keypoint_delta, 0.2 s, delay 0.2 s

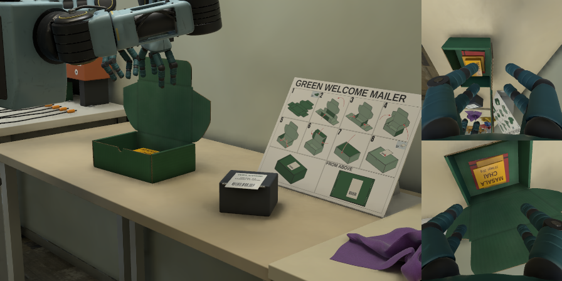R -148 253 1823, 1 98 22, -57 -17 81, 84, tips 19 -50 131, 19 50 131, -19 50 131, -19 -50 131. L -267 273 2027, 26 94 -23, 67 0 74, 39, tips 19 28 131, 19 -27 131, -19 -27 131, -19 28 131. Base. Camera 524, 0 23 97, 100 1 0

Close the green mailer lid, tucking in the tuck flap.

R539447487514495556453498469t500500500i500500500m500500500r500500500 L500500500503500503497500497t500500500i500500500m500500500r500500500 B500500500
